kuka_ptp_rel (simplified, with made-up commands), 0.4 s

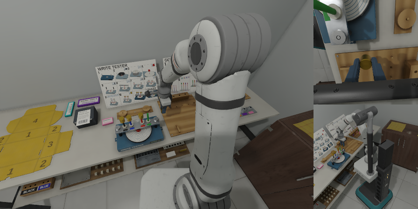R joints -15 17 121 0 42 90, 475 109 985, 0 0 -100, 96 26 0, 25. Torso joints 514. Base. Camera 3 150 1544, 68 0 -74, 0 -100 0

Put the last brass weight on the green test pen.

PTP_REL {A1 -8.40, A2 -9.38, A3 0.10, A4 0.07, A5 9.29, A6 8.35}
GRIP(17.4)
